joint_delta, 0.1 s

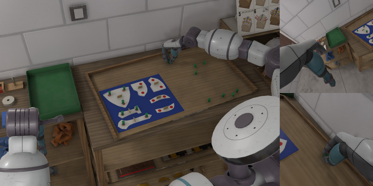R joints 137 41 -109 73 89 -44 19, 986 -253 38, 4 0 -100, 96 29 4, 5, tips 21 43 153, 34 70 155, 9 67 154. L joints 44 86 33 111 89 -95 19, 561 563 310, 0 0 -100, -100 0 0, 119, tips 21 14 152, 30 -130 154, 6 -130 154. Torso joints 292. Base. Camera -179 544 1221, 61 -32 -72, -45 -89 1

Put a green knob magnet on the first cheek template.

R501500500500500499500496t500502499i500498500m500501500 B500500500
